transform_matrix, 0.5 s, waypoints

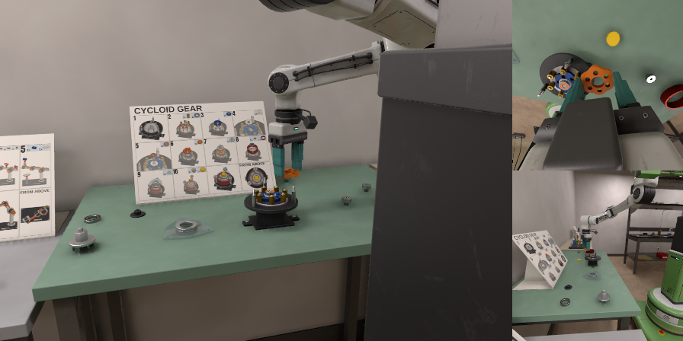R 717 -116 121, 0 -1 -100, 48 -88 1, 56. Base. Camera -188 187 389, 94 -22 -28, -24 -97 -1
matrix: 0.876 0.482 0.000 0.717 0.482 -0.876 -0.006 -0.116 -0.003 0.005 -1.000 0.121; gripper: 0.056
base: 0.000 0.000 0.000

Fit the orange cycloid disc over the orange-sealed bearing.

matrix: 0.866 0.500 -0.001 0.665 0.500 -0.866 -0.005 -0.054 -0.003 0.004 -1.000 0.121; gripper: 0.046
